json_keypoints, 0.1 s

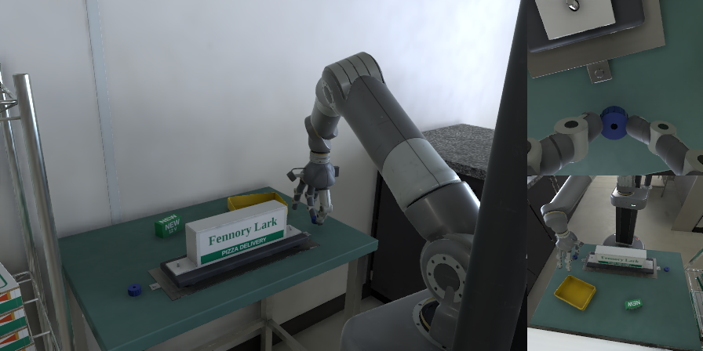R 696 -173 52, 0 0 -100, 99 -15 0, 21, tips 0 -24 175, 30 95 176, 0 20 177, -30 99 175. Camera -266 528 591, 83 -45 -33, -47 -88 1
{"arm": {"points": [696.2, -173.3, 172.0, 676.0, -170.1, 52.0, 716.1, -176.3, 52.0], "thumb": [0.0, -24.0, 175.0], "index": [30.3, 95.4, 175.8], "middle": [0.0, 19.9, 177.4], "ring": [-30.3, 99.5, 174.9]}}

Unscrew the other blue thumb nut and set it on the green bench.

{"arm": {"points": [697.4, -183.3, 153.8, 685.8, -181.1, 33.7, 710.6, -186.3, 33.9], "thumb": [0.0, -6.9, 168.9], "index": [30.3, 95.0, 176.0], "middle": [0.0, -6.1, 166.4], "ring": [-30.3, 99.2, 175.0]}}
